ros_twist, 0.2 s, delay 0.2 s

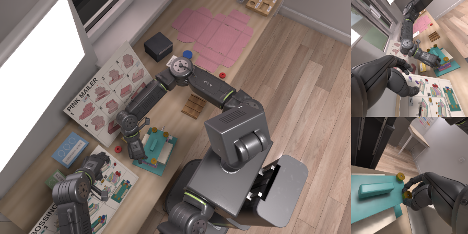R 365 82 113, -5 3 -100, -77 64 6, 11, tips 11 26 104, 26 48 104, 0 52 104, -8 34 48, -18 34 44. L 402 221 323, 0 0 -100, -38 92 0, 40, tips 12 -13 104, 20 -66 105, 6 -66 105, -8 -34 55, -18 -33 50. Base. Camera 123 236 1178, 19 -34 -92, -85 -53 2

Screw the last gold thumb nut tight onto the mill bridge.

right_twist: {linear: {x: -0.002, y: -0.002, z: 0.001}, angular: {x: 0.00, y: 0.00, z: 0.00}}
right_gripper: {position: 0.000}
right_thumb: {thumb_x: 0.000, thumb_y: 0.000, thumb_z: 0.000}
right_index: {index_x: -0.001, index_y: -0.005, index_z: -0.004}
right_middle: {middle_x: 0.000, middle_y: 0.000, middle_z: 0.000}
right_ring: {ring_x: 0.000, ring_y: 0.000, ring_z: 0.000}
right_little: {little_x: 0.000, little_y: 0.000, little_z: 0.000}
left_twist: {linear: {x: -0.001, y: -0.002, z: 0.001}, angular: {x: 0.00, y: 0.00, z: 0.00}}
left_gripper: {position: 0.040}
left_thumb: {thumb_x: 0.000, thumb_y: 0.000, thumb_z: 0.000}
left_index: {index_x: 0.000, index_y: 0.000, index_z: 0.000}
left_middle: {middle_x: 0.000, middle_y: 0.000, middle_z: 0.000}
left_ring: {ring_x: 0.000, ring_y: 0.000, ring_z: 0.000}
left_little: {little_x: 0.000, little_y: 0.000, little_z: 0.000}
cmd_vel: {linear: {x: 0.000, y: 0.000}, angular: {z: 0.00}}
